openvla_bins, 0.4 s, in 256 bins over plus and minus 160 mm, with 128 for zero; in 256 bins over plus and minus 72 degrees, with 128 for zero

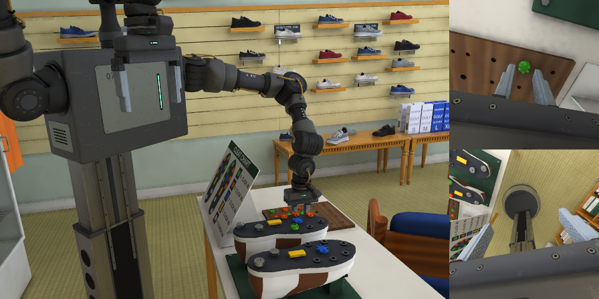R -141 -95 661, 5 96 28, -65 24 -72, 110. L 272 253 1218, 5 96 28, -98 10 -18, 31. Base. Camera 1442, -5 -96 -28

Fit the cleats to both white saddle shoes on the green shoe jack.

128 128 128 128 128 128 255 129 140 132 128 128 128 0 128 128 128
